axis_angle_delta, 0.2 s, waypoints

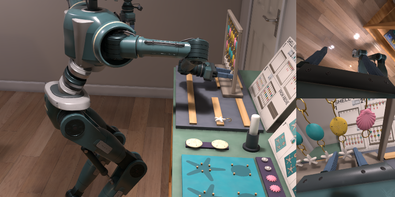R 590 -247 87, 88 -45 -13, -46 -89 1, 48. L 362 431 130, 0 0 -100, 0 -100 0, 110. Base. Camera -469 -1621 722, 39 82 -41, 91 -42 2

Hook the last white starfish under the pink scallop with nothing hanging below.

right position: -1.4 0.6 0.1; rotation: 0.43 0.90 0.00 4.7
base: 0.0 0.0 0.0
